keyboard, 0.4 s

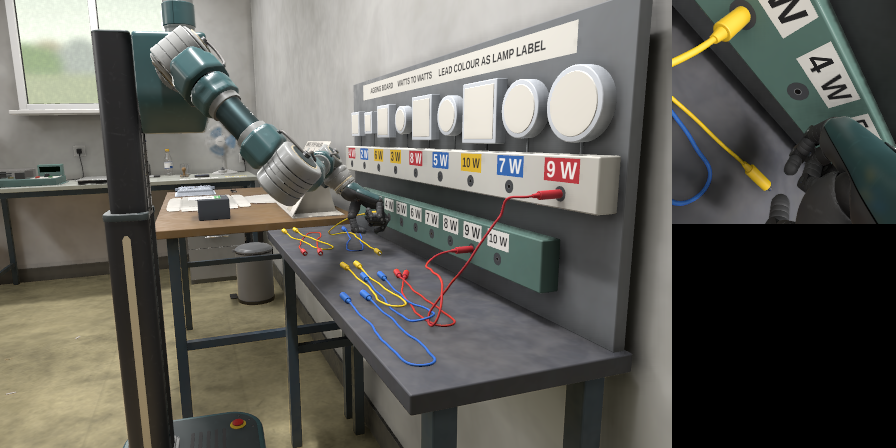R 82 254 1239, 8 94 -33, 98 0 22, 10, tips 17 29 106, 17 65 108, 7 43 74, -10 40 66, -21 39 59. Base. Camera 1085, 0 18 98, 100 3 0

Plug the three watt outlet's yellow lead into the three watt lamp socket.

> d7 f18 w2
